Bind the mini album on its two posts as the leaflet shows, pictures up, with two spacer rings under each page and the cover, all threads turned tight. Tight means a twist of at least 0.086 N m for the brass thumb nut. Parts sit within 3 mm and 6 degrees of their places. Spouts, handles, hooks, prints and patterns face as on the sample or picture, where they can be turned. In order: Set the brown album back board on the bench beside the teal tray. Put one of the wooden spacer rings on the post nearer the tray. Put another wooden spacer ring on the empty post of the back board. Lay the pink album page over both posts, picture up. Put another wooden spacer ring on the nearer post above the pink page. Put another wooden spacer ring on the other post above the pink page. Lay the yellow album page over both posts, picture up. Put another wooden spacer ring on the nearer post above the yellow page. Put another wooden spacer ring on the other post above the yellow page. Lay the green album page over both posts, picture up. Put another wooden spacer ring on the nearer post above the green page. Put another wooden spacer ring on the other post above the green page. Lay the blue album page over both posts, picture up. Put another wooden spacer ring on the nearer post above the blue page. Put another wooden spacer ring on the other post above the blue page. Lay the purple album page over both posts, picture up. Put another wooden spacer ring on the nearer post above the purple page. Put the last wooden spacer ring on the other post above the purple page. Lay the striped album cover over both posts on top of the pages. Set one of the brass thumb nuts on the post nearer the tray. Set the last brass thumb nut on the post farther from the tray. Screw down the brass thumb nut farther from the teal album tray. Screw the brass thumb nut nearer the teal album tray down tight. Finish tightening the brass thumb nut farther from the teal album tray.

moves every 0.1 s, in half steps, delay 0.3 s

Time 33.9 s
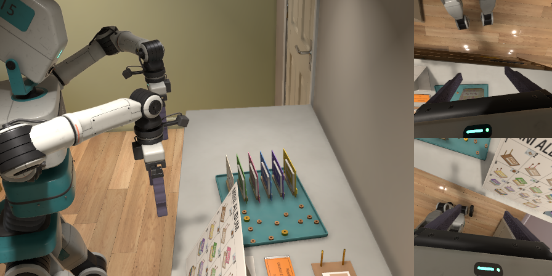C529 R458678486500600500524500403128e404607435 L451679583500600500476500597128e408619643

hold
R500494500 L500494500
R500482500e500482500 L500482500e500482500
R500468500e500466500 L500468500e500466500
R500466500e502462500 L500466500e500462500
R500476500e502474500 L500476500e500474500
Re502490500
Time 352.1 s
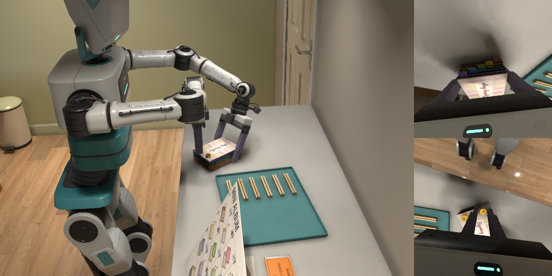C529 R479725624500600499475501597028e479644551 L503737633465590474560500420111e467655691

R500500500501396502500
R500500500500398500500
R500500500500396500500
R500500500500396500500
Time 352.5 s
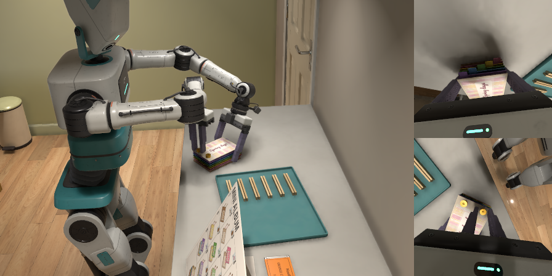C529 R479725624500600500414500551028e479644551 L503737633465590474560500420111e467655691

R500500500500420500500
R500500500500462500500
hold
hold
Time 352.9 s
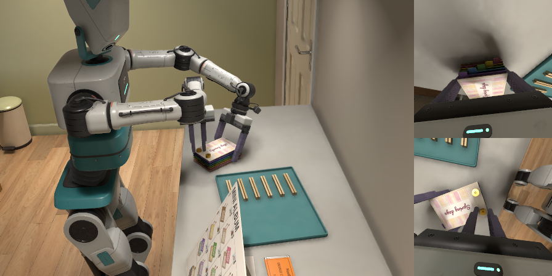C529 R479725624500600500403500477028e479645550 L503737633465590474560500420111e467655691

R500500500500502500471
hold
R500500500500500500500
hold
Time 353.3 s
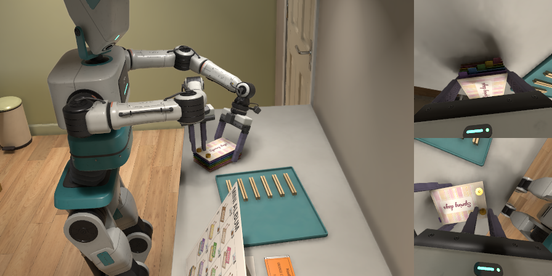C529 R479725624500600500405500468028e479645550 L503737633465590474560500420111e467655691

hold
hold
R500500500500522500500
R500500500500562500500
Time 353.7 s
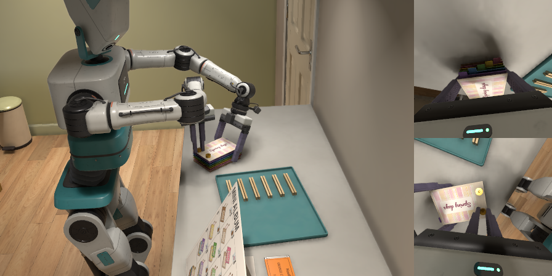C529 R479725624500600500405500468018e479645550 L503737633465590474560500420111e467655691

R500500500500588500500
R500500500500596500500
R500500500500598500500e500492497
R502500499500598500500
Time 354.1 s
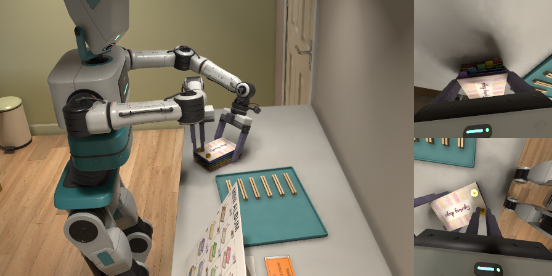C529 R479725624500600500400500498017e479645550 L503737633465590474560500420111e467655691

R500500500500596500500
R502500499500596500500
R502500499500598500500
R502500499500598500500
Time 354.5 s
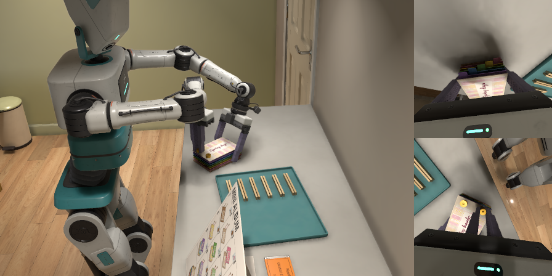C529 R479725624500600500425500566017e479644550 L503737633465590474560500420111e467655691

R500500500500598500500
R500500500500598500500
R500500500500598500500
R500500500500598500500
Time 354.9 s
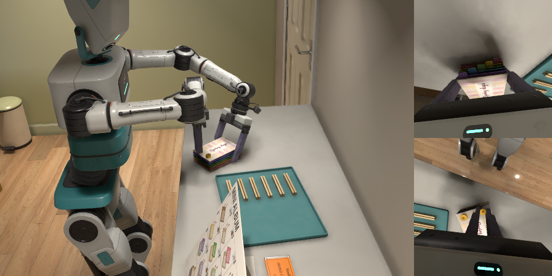C529 R479725624500600500489500599017e479644550 L503737633465590474560500420111e467655691

R500500500500598500500
R500500500500598500500
R500498500500576500500
R500498500500536500500
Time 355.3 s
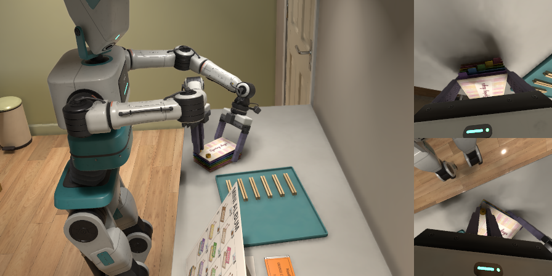C529 R479725624500600500559500581017e479644550 L503737633465590474560500420111e467655691

hold
hold
R500500500500500500511
hold
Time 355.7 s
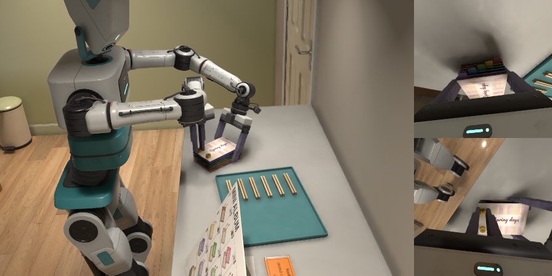C529 R479725624500600500588500548017e479644550 L503737633465590474560500420111e467655691

hold
hold
hold
hold
R500498500
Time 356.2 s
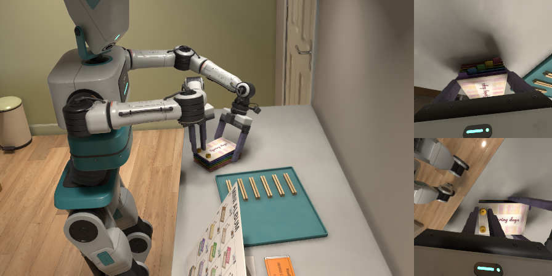C529 R479725624500600500588500548028e479644550 L503737633465590474560500420111e467655691

R502490499500498500500
R503482495500496500500
R508484488500488500500
R513488482500480500500
R518492475500474500500
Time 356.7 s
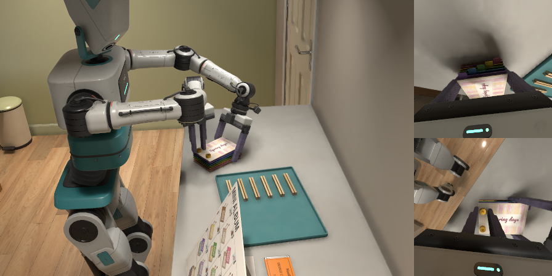C529 R479724624500600500587500549028e479644550 L503737633465590474560500420111e467655691

R521494472500470500500
R523496471500468500500
R521498472500470500500
R517498476500474500500
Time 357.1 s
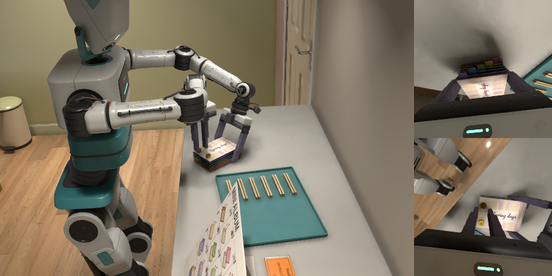C529 R482722620500600500580500560028e479642546 L503737633465590474560500420111e467655691

R515498480499480498500
R512500486499486498500
R507500489498484501500
R502500496498452501500
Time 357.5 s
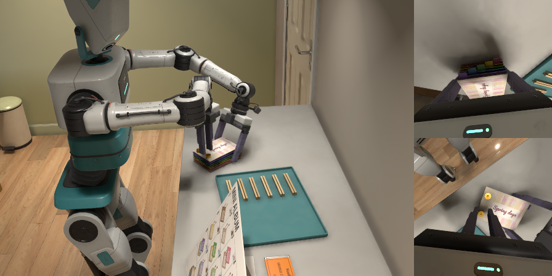C529 R487721615500600501564500577028e479642540 L503737633465590474560500420111e467655691

R500500500500418500500
R498500501500402500500
R500500500500398500500
R501500502500398500500
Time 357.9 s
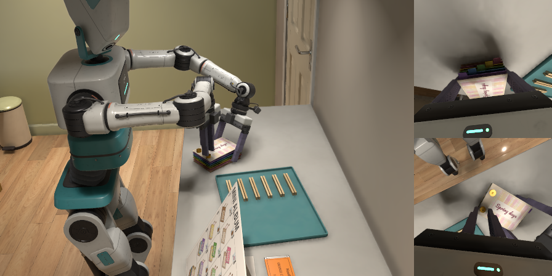C529 R488721612500600500546500589028e479642539 L503737633465590474560500420111e467655691

R500500500500398500500
R500500500500398500500
R500500500500400500500
R500500500500400500500e500496500
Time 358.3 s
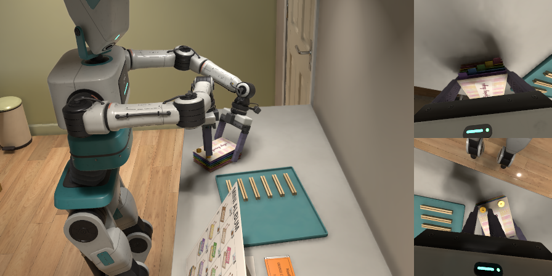C529 R488721612500600500473500596028e479642539 L503737633465590474560500420111e467655691

R500500500500398500500
R501500502501398502500
R500500500501398502500
R500500500500398500500
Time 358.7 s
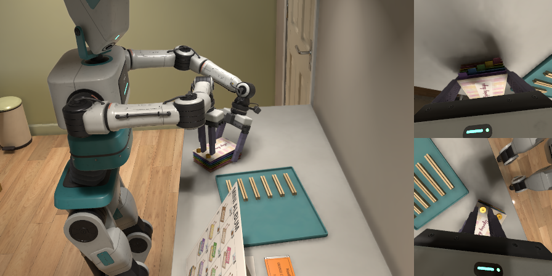C529 R488721612500600499413500550028e479642539 L503737633465590474560500420111e467655690

R500500500500398500500
R500500500500400500500
R500500500500400500500
R500500500500398500500
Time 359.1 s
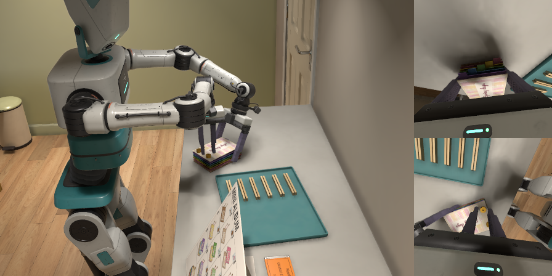C529 R488721612500600500403500475028e479643539 L503737633465590474560500420111e467655690

R500500500500398500500
R500500500500398500500
R500500500500398500500
R500500500500400500500
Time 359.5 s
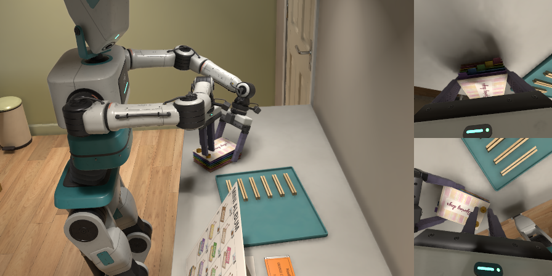C529 R488721612500600500448500415028e479643538 L503737633465590474560500420111e467655690

R500500500500400500500
R499500498499398498500
R499500498499398498500
R500500500500398500500
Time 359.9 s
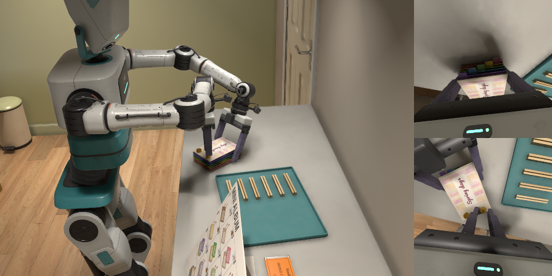C529 R488721612500600500522500402028e479643538 L503737633465590474560500420111e467655690

R500500500498406501500
R500500500500442500500
R500500500500480500500
hold
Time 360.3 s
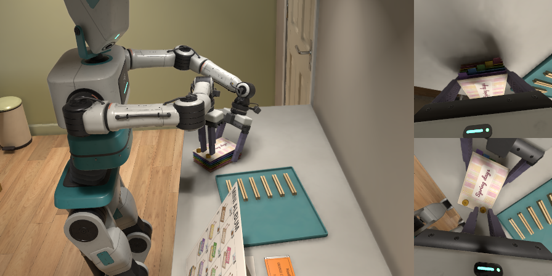C529 R488721612500600500584500446028e479643538 L503737633465590474560500420111e467655690

hold
R500512500
R500520500
R500522500
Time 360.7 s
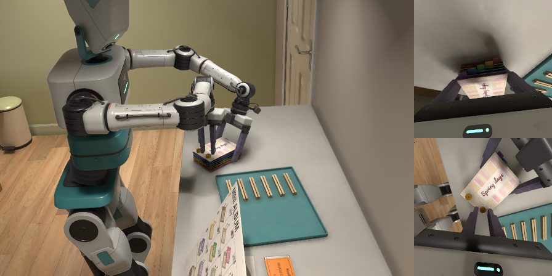C529 R488721612500600500595500469028e479643538 L503737633465590474560500420111e467655690

R500518500
R500510500
hold
hold
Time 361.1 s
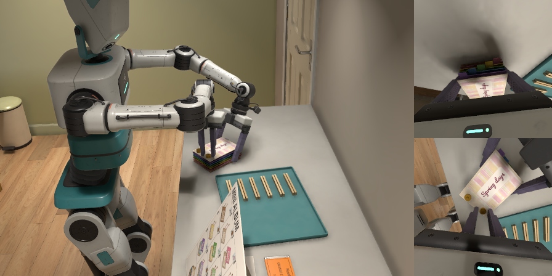C529 R488724612500600500595500469028e479645539 L503737633465590474560500420111e467655690

R500500500500500500471
hold
hold
hold
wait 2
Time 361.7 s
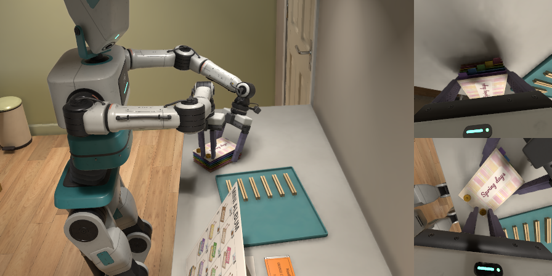C529 R488725612500600500595500469028e479646539 L503737633465590474560500420111e467655690

R500500500500522500500
R500500500500564500500
R500500500500592500500
R500500500500600500500e500494497
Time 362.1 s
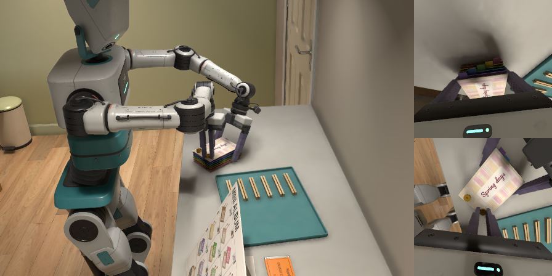C529 R488725612500600500595500469018e479646539 L503737633465590474560500420111e467655690

R500500500500600500500
R500500500500600500500
R500500500500600500500
R500500500500602500500
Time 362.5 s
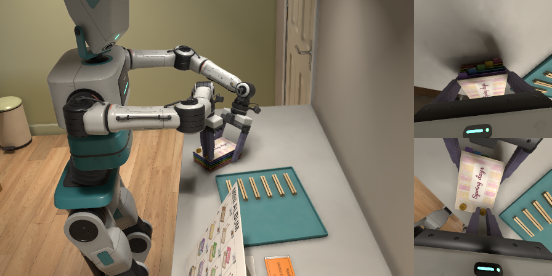C529 R488725612500600500561500420018e479646539 L503737633465590474560500420111e467655691

R500500500500602500500
R500500500500600500500
R500500500500600500500
R500500500500602500500
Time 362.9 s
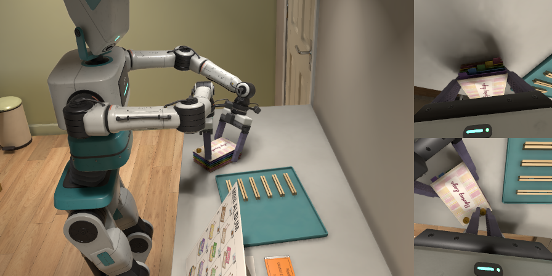C529 R488725612500600500489500401018e479646539 L503737633465590474560500420111e467655691

R500500500500602500500
R500500500500602500500
R500500500500600500500
R500500500500600500500
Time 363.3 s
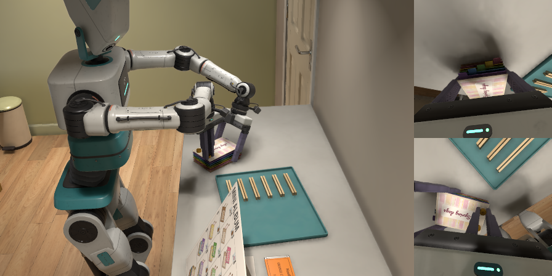C529 R488725612500600500423500436018e479646539 L503737633465590474560500420111e467655691

R500500500500602500500
R500500500500602500500
R500500500500600500500
R500500500500600500500
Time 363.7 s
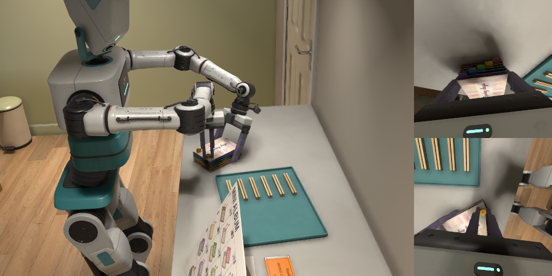C529 R488725612500600500400500508018e479647538 L503737633465590474560500420111e467655691

R500500500500602500500
R500500500500602500500
R500500500500600500500
R500500500500600500500
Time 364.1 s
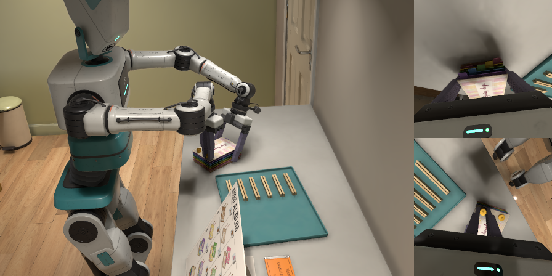C529 R488725612500600500434500575018e479648538 L503737633465590474560500420111e467655691

R500500500500602500500
R500500500500602500500
R500500500500602500500
R500500500500600500500
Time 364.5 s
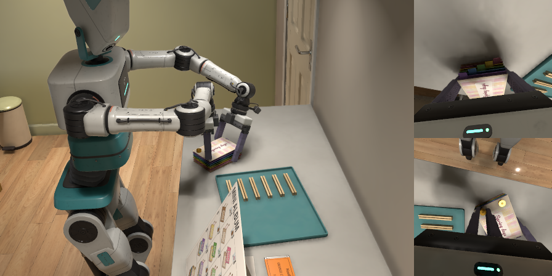C529 R488726612500600500504500600018e479648538 L503737633465590474560500420111e467655691

R500498500500600500500e500494500
R500498500500602500500
R500500500500578500500
R500500500500538500500
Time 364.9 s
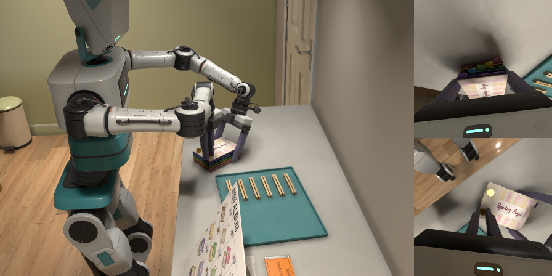C529 R488726612500600500573500569018e479649538 L503737633465590474560500420111e467655691

hold
hold
R501498502500498500511
hold
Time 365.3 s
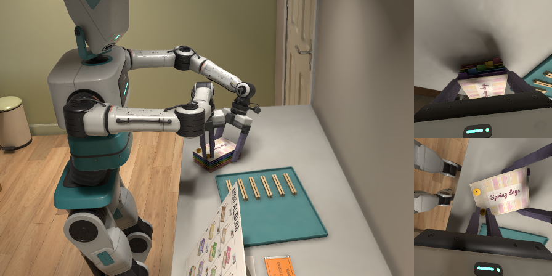C529 R488726612500600500598500521018e479649538 L503737633465590474560500420111e467655691

R498500501500500500500
hold
R500500500500492500500
R500500500500456500500
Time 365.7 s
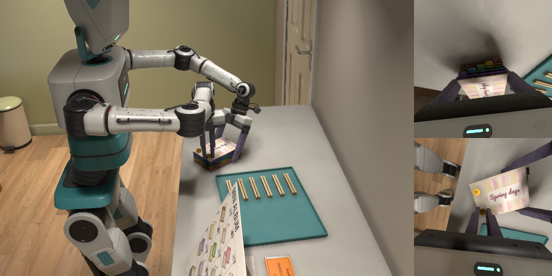C529 R488725612500600500598500521029e479649538 L503737633465590474560500420111e467655691

R500500500500418500500
R500500500500400500500
R500500500500398500500
R500500500500398500500
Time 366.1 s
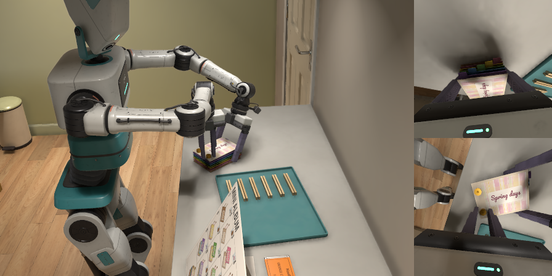C529 R488725612500600500594500534029e479649538 L503737633465590474560500420111e467655691

R500500500500396500500
R500500500500396500500
R500500500500396500500
R500500500500396500500
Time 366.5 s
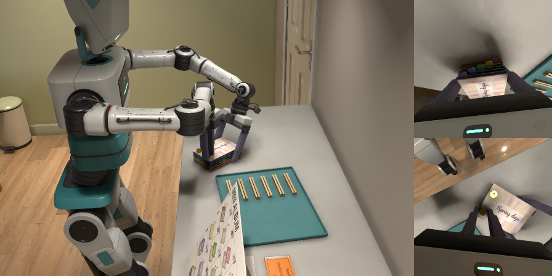C529 R488725612500600500544500590029e479648538 L503737633465590474560500420111e467655691

R500500500500398500500
R500500500500398500500
R502500499500396500500
R502500499500396500500
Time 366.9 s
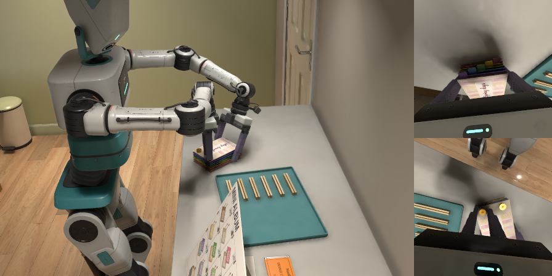C529 R488725612500600500467500594029e479648538 L503737633465590474560500420111e467655691

R500500500500398500500
R500500500500398500500
R500500500500396500500
R500500500500396500500
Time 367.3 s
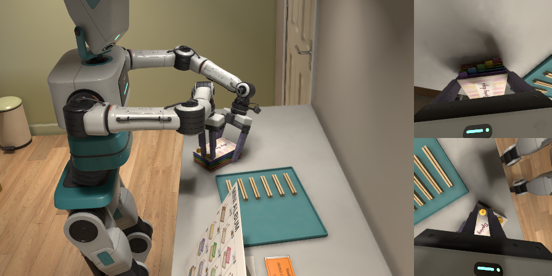C529 R488725612500600500410500544029e479647539 L503737633465590474560500420111e467655691

R500500500500396500500
R500500500500396500500
R500500500500398500500
R500500500500398500500
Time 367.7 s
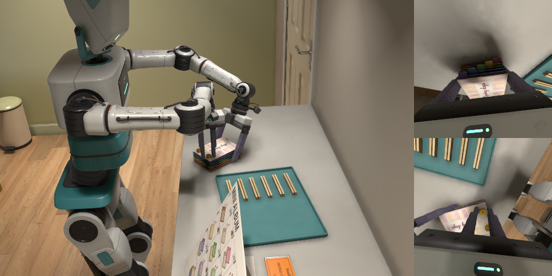C529 R488725612500600500405500467029e479647539 L503737633465590474560500420111e467655691

R500500500500396500500
R500500500500396500500
R500500500498396501500
R500500500498396501500
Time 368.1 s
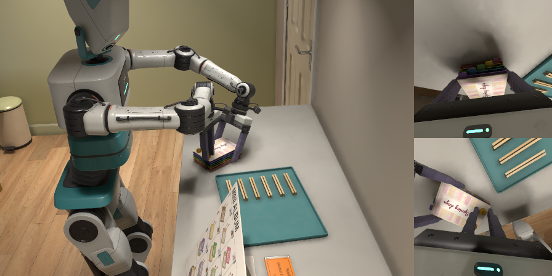C529 R488725612500600500456500410029e479647538 L503737633465590474560500420111e467655691

R498500501500398500500
R498500501500398500500
R500500500500404500500
R500500500500440500500
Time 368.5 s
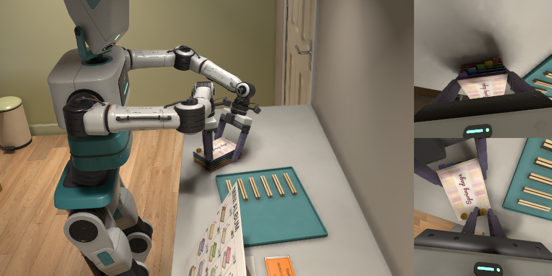C529 R488725612500600500533500406029e479646539 L503737633465590474560500420111e467655691

hold
R500500500500496500500
R500500500500500500471
hold
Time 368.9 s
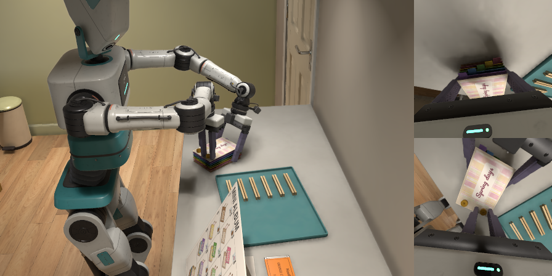C529 R488725612500600500583500444029e479646539 L503737633465590474560500420111e467655691

hold
hold
hold
hold
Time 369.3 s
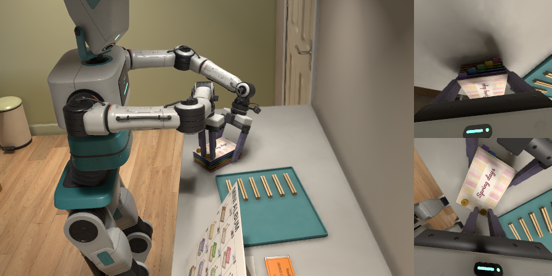C529 R488725612500600500584500445029e479646539 L503737633465590474560500420111e467655691

R500500500500508500500
R500500500500544500500
R500500500500582500500e500496500
R500500500500598500500
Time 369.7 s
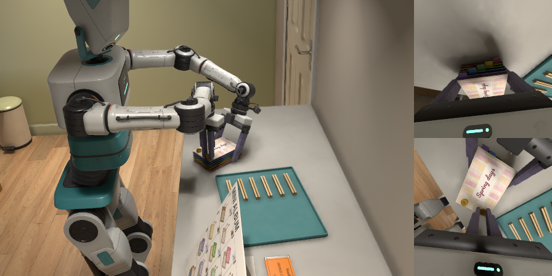C529 R488725612500600500584500445018e479646539 L503737633465590474560500420111e467655691

R500500500500602500500
R500500500500604500500
R500500500500604500500
R500500500500604500500
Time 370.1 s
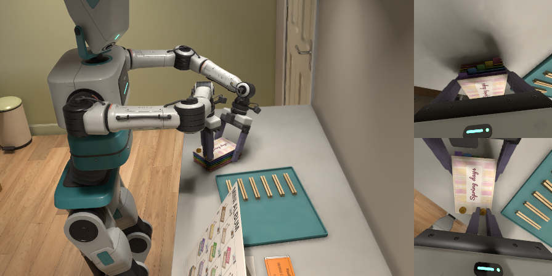C529 R488725612500600500546500411018e479646539 L503737633465590474560500420111e467655690

R500500500500604500500
R500500500500602500500
R500500500500602500500
R500500500500604500500e500496500
